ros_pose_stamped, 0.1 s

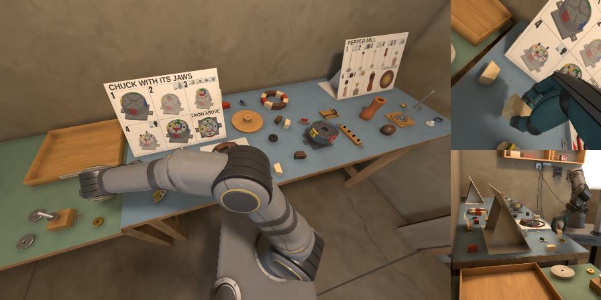R 233 478 924, -2 0 -100, 99 15 -2, 19, tips 13 23 105, 17 54 105, 4 54 106. Base. Camera 12 166 1430, 59 5 -81, 8 -100 0
pose: {position: {x: 0.2329, y: 0.4780, z: 0.9237}, orientation: {x: -0.651, y: -0.759, z: 0.006, w: 0.010}}
gripper: {position: 0.0190}
thumb: {thumb_x: 0.0129, thumb_y: 0.0227, thumb_z: 0.1046}
index: {index_x: 0.0165, index_y: 0.0544, index_z: 0.1055}
middle: {middle_x: 0.0038, middle_y: 0.0542, middle_z: 0.1056}
base: {forward: 0.0000, left: 0.0000, turn_left: 0.000}

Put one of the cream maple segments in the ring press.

pose: {position: {x: 0.2767, y: 0.4147, z: 0.9337}, orientation: {x: -0.518, y: -0.855, z: 0.020, w: 0.014}}
gripper: {position: 0.0043}
thumb: {thumb_x: 0.0154, thumb_y: 0.0497, thumb_z: 0.0940}
index: {index_x: 0.0165, index_y: 0.0360, index_z: 0.0985}
middle: {middle_x: 0.0038, middle_y: 0.0440, middle_z: 0.1016}
